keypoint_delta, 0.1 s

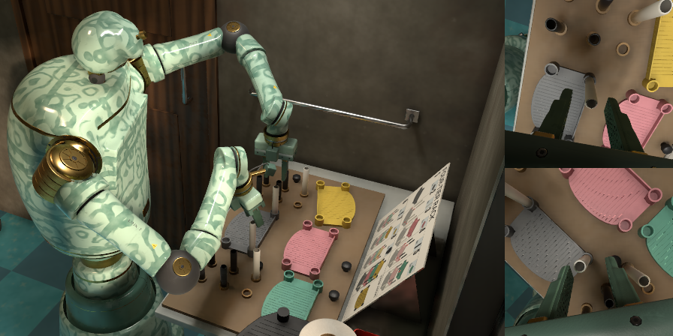R 19 951 1101, 28 94 18, 54 0 -84, 40. L 81 950 1287, 3 100 3, 95 -1 -32, 40. Base. Camera 1114, 1 59 81, 100 -2 0

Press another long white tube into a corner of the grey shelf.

R509497490492506487481505481 L497500511502499501509498516
